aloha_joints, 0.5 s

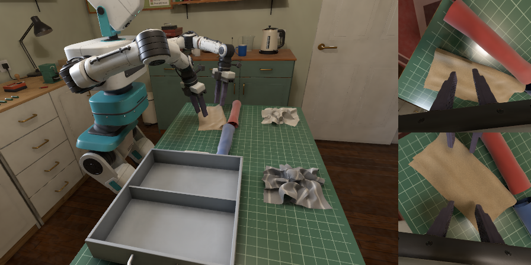R joints 109 9 -112 106 -90 56 50, 415 64 57, 20 22 -96, 73 -68 0, 48. L joints 95 38 -99 85 105 -86 -92, 492 184 62, -13 -11 -99, 67 -74 0, 36. Torso joints 295. Base. Camera 589 -904 508, -17 85 -50, 98 17 -5
[1.665, 0.665, -1.721, 1.486, 1.826, -1.494, -1.603, 0.28, 1.900, 0.158, -1.950, 1.843, -1.567, 0.975, 0.865, 0.37, 0.295, 0.000, 0.000, 0.000]

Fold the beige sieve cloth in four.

[1.623, 0.444, -1.700, 1.318, 1.765, -1.545, -2.077, 0.28, 1.911, -0.129, -1.955, 1.707, -1.608, 1.102, 1.601, 0.37, 0.297, 0.000, 0.000, 0.000]
